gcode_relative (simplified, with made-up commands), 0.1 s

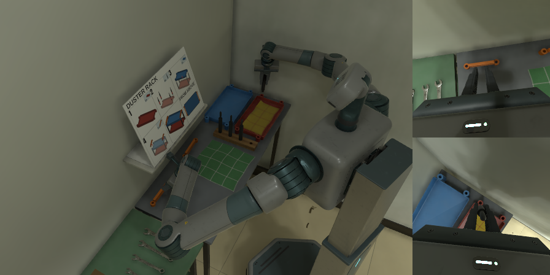R 778 -460 134, 18 -18 -97, -71 -71 0, 19. L 584 381 94, 48 19 -85, 36 -93 0, 20. Base. Camera -320 914 1474, 53 -45 -72, -66 -75 -1

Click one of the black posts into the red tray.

T1 G91 G1 X0.1 Y0.8 Z0.5 A-0.2 B-0.2 C0.1 S0.0
